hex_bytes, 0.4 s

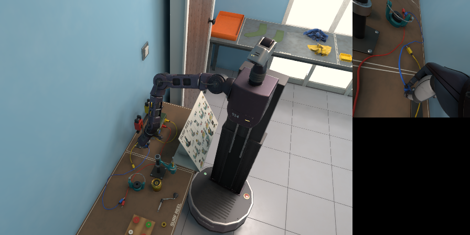R -165 1322 937, 10 96 26, -80 23 -55, 2, tips 10 27 105, 14 46 106, 5 38 53, -8 36 47, -18 35 42. Base. Camera 1373, 1 74 67, 100 -2 0

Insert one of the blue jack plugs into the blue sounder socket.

87166888D6A5696521FFF800800800800800800800800800800800800800800800800800800
